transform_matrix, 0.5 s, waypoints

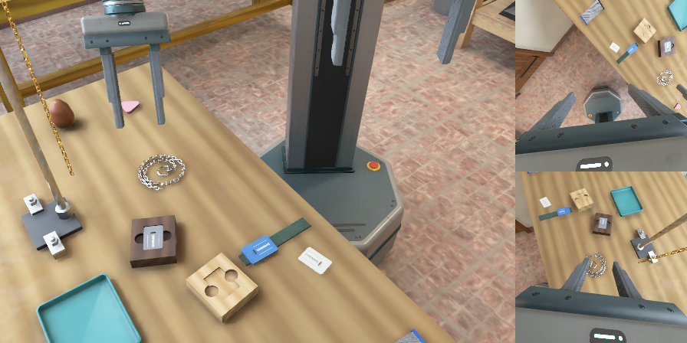R 512 -431 116, 49 6 -87, 12 -99 -1, 56. L 599 -64 290, 0 0 -100, 0 -100 0, 128. Camera 1134 -248 616, -70 2 -71, 2 100 0
right matrix: 0.867 0.117 0.485 0.512 0.099 -0.993 0.062 -0.431 0.489 -0.005 -0.872 0.116; gripper: 0.056
left matrix: 1.000 0.001 -0.001 0.599 0.001 -1.000 0.003 -0.064 -0.001 -0.003 -1.000 0.290; gripper: 0.128

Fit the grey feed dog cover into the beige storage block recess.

right matrix: 0.859 0.118 0.498 0.678 0.103 -0.993 0.058 -0.403 0.501 0.002 -0.865 0.066; gripper: 0.032
left matrix: 1.000 0.001 -0.001 0.600 0.001 -1.000 0.001 -0.063 -0.001 -0.001 -1.000 0.290
